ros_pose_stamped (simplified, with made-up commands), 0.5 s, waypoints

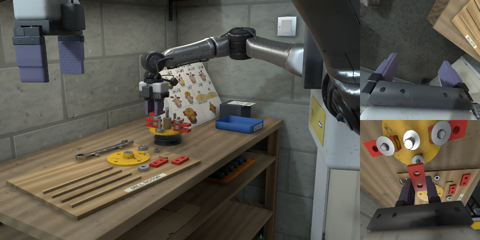R 577 -375 134, 0 1 -100, -94 35 0, 28. L 516 347 352, 0 0 -100, 0 -100 0, 94. Base. Camera 214 846 404, 21 -95 -23, -98 -21 -1
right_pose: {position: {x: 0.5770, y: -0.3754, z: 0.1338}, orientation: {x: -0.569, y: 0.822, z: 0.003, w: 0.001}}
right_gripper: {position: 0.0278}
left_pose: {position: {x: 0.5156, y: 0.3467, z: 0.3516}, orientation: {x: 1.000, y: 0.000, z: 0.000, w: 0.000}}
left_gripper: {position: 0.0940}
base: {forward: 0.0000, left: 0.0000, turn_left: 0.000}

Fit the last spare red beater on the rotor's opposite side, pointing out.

right_pose: {position: {x: 0.5773, y: -0.3749, z: 0.1255}, orientation: {x: -0.569, y: 0.822, z: 0.000, w: 0.002}}
right_gripper: {position: 0.0008}
left_pose: {position: {x: 0.5157, y: 0.3466, z: 0.3517}, orientation: {x: 1.000, y: 0.000, z: 0.000, w: 0.000}}
